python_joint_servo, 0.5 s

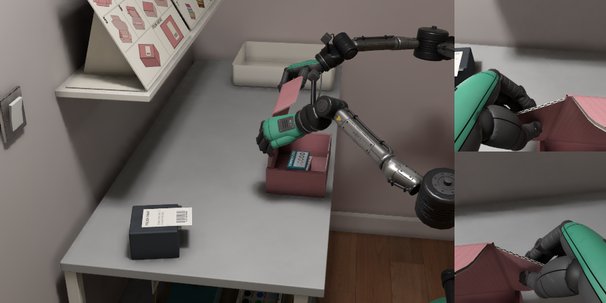R joints 96 61 -76 104 61 -50 87, 656 -183 970, 28 58 -76, 92 -39 4, 0, tips 15 41 125, 20 54 125, 4 55 125, -13 55 122, -28 52 109. L joints 86 46 -63 99 54 -59 85, 669 100 970, 23 -60 -76, -95 -32 -3, 1, tips 15 -38 124, 21 -54 124, 4 -54 126, -13 -56 122, -28 -52 109. Torso joints 163. Base. Camera 498 1595 1706, 17 -88 -45, -98 -18 -2
right.servo_j([1.681, 1.069, -1.330, 1.815, 1.071, -0.876, 1.514])
right.gripper.move(0.000)
right.move_thumb(0.015, 0.041, 0.125)
right.move_index(0.020, 0.054, 0.125)
right.move_middle(0.004, 0.055, 0.125)
right.move_ring(-0.013, 0.055, 0.122)
right.move_little(-0.028, 0.052, 0.109)
left.servo_j([1.505, 0.805, -1.095, 1.729, 0.949, -1.026, 1.479])
left.gripper.move(0.001)
left.move_thumb(0.015, -0.038, 0.124)
left.move_index(0.021, -0.054, 0.124)
left.move_middle(0.004, -0.054, 0.126)
left.move_ring(-0.013, -0.056, 0.122)
left.move_little(-0.028, -0.052, 0.109)
torso.move(0.163)
base.move(0.000, 0.000, 0.000)

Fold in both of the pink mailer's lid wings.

right.servo_j([1.668, 1.007, -1.316, 1.950, 0.797, -1.188, 2.064])
right.move_thumb(0.017, 0.059, 0.117)
right.move_index(0.020, 0.046, 0.122)
right.move_middle(0.004, 0.050, 0.123)
right.move_ring(-0.012, 0.050, 0.120)
left.servo_j([1.516, 0.732, -1.124, 1.843, 0.703, -1.318, 1.980])
left.gripper.move(0.000)
left.move_thumb(0.017, -0.054, 0.118)
left.move_index(0.020, -0.048, 0.122)
left.move_middle(0.004, -0.047, 0.122)
left.move_ring(-0.012, -0.051, 0.120)
left.move_little(-0.028, -0.051, 0.109)
